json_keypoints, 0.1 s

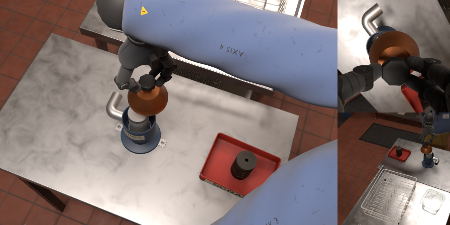R 539 -394 1152, 0 -1 -100, 22 -98 1, 32, tips 0 -27 176, 15 28 178, -15 28 178. Camera 87 -288 1918, 42 -16 -90, -31 -95 2
{"arm": {"points": [538.5, -393.0, 1271.9, 532.8, -368.9, 1151.6, 544.2, -419.5, 1152.1], "thumb": [0.0, -26.7, 176.0], "index": [15.2, 27.5, 177.7], "middle": [-15.2, 27.7, 177.7]}}

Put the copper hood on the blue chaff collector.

{"arm": {"points": [530.4, -368.6, 1257.5, 525.4, -350.9, 1137.5, 535.0, -386.5, 1137.5], "thumb": [0.0, 1.1, 164.5], "index": [15.2, 5.6, 169.8], "middle": [-15.2, 5.8, 169.7]}}
